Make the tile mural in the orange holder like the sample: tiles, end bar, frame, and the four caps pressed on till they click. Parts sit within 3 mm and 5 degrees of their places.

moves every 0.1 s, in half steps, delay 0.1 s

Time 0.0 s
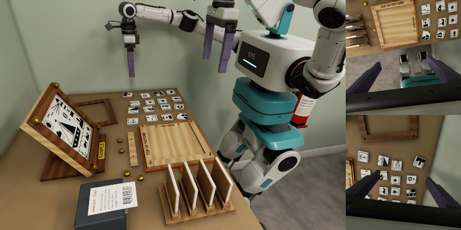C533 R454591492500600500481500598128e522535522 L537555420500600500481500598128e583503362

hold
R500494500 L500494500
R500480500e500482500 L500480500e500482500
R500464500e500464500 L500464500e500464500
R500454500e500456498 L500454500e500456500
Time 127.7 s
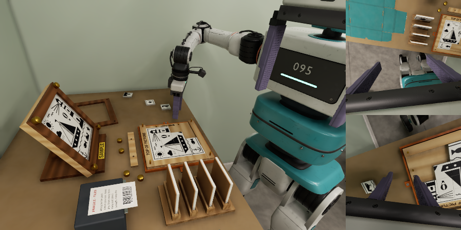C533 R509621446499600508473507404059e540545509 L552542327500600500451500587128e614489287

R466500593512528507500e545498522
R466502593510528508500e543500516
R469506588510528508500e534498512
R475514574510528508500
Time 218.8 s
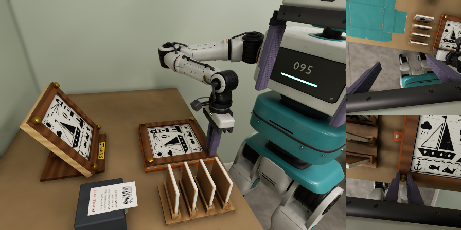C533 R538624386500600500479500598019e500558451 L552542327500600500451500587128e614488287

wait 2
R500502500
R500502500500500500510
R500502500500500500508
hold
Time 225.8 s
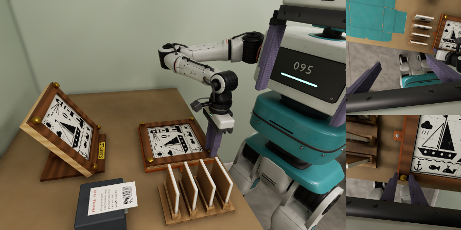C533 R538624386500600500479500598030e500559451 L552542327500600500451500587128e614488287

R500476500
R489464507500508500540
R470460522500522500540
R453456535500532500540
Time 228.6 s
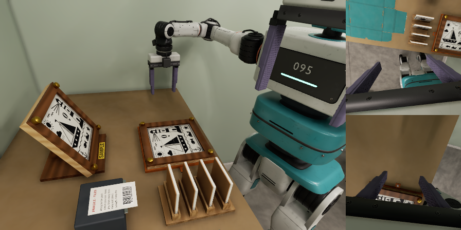C533 R494604463500600500595500532090e549543513 L552542327500600500451500587128e614489287

hold
hold
hold
hold
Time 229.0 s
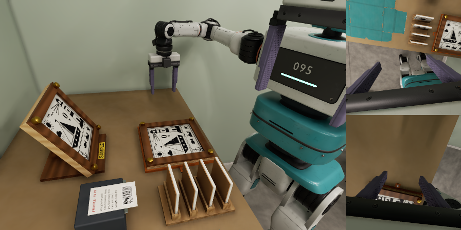C533 R494604463500600501595500532090e549543513 L552542327500600500451500587128e614489287

hold
hold
hold
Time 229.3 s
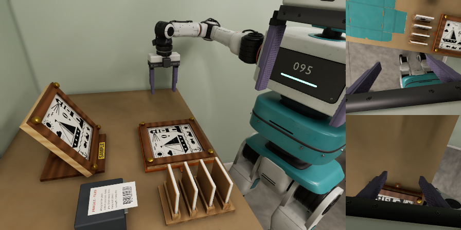C533 R494604463500600501595500532090e549543513 L552542327500600500451500587128e614489287

hold
hold
hold
hold
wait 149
done
